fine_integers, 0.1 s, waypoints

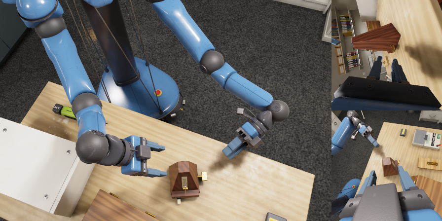R 726 -32 289, 21 61 -76, 94 -33 0, 64. L 746 207 104, 22 -91 -34, 18 38 -91, 29. Camera 943 -50 1062, -42 11 -90, 39 92 -7
72551,-3212,28910,-21391,-15212,-7862,6381,74557,20692,10432,364,23578,-16004,2947

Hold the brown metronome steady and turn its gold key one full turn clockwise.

done
